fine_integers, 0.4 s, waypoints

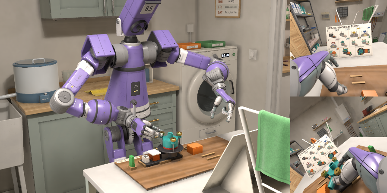R 388 -71 117, 55 76 -34, 81 -58 0, 19, tips 15 23 124, 15 71 126, 6 43 73, -10 40 66. L 483 194 165, 12 -46 -88, -97 -25 0, 45, tips 15 -6 125, 15 -88 126, 6 -44 74, -10 -40 66. Base. Camera 1665 -889 665, -84 49 -24, 51 86 -3
38769,-7050,11749,-19713,-10152,-13830,1909,1484,2284,12430,1519,7115,12562,610,4270,7287,-988,4025,6575,48293,19357,16453,22051,-17095,5514,4516,1510,-578,12461,1518,-8805,12560,639,-4383,7424,-992,-3985,6618,0,0,0

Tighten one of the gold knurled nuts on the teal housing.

38946,-7147,11828,-17288,-12554,-12145,1884,1520,2277,12434,1509,7078,12559,610,4367,7453,-990,4023,6591,48286,19371,16479,22054,-17096,5518,4510,1485,-615,12453,1521,-8846,12554,640,-4384,7434,-974,-4015,6574,30,12,1
